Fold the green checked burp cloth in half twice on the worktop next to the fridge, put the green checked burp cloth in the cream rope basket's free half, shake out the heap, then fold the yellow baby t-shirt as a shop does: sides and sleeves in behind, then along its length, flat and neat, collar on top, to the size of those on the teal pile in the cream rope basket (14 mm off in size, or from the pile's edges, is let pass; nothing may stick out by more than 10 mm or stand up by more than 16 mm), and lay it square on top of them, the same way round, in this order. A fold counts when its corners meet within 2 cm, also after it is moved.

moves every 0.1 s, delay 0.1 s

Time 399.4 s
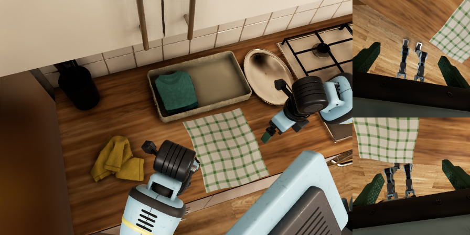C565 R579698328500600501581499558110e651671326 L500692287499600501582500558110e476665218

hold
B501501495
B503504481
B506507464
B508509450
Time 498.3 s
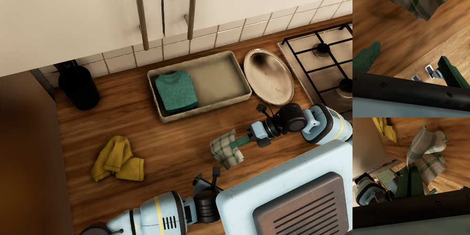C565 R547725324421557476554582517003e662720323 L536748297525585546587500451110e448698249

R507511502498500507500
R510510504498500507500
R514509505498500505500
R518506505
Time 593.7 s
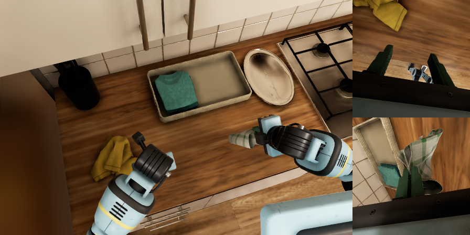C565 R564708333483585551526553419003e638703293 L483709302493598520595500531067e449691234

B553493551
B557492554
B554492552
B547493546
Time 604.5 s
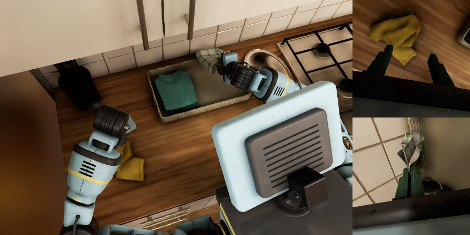C565 R544729419477559578517581444003e629722362 L454710327488598518584500554067e438691252

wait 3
R500502497
R501503493
R502505489499500500500
R502507487
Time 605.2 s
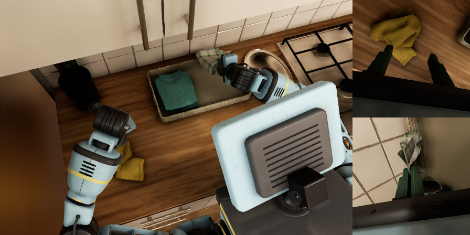C565 R544730418477559578517581444003e629723362 L454710327488598518584500554067e438691252

R501508487499500499500
R501508488498500499500
R501508488
R502509488499500500500e504503500
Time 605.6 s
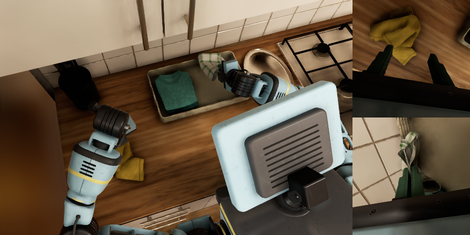C565 R545733412477560576518580442003e630725362 L454710327488598518584500554067e438691252

R502510488498500499500
R502510488497500499500
R502511488496500499500
R502512489496500499500
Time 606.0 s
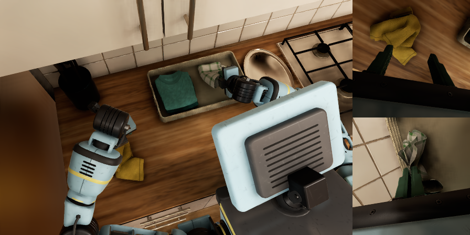C565 R546738407477563574518578440003e632727362 L454710327488598518584500554067e438691252

R502513490496500499500
R502513490496500499500
R502513492496500499500
R503513494496500499500
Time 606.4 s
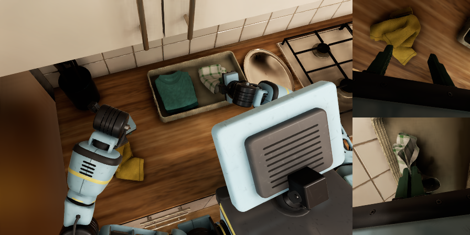C565 R547743402478568570520574435003e632730362 L454710327488598518584500554067e438691252

R505513496496500498500e504502500
R508513497496500498500
R510513499496500499500
R510513500496500499500
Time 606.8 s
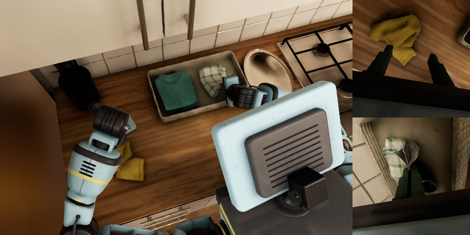C565 R549749400480572566521569431003e634732361 L454710327488598518584500554067e438691252

R509511501496500499500
R507509502497500499500
R505506502
R504504501499500500500
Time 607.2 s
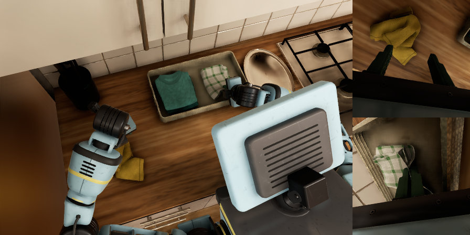C565 R553754401481576562522565427003e637735361 L454710327488598518584500554067e438691252

R503503501
hold
R501502500499501499500
hold
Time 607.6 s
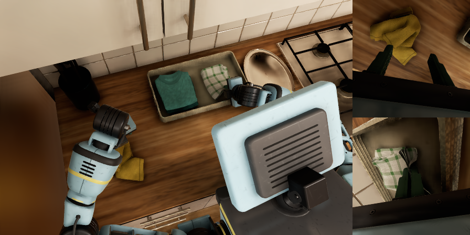C565 R554754401480576562522565427003e638735361 L454710327488598518584500554067e438691252

hold
R500500503499500500510
R499498505499500500515
R499496504499500499500
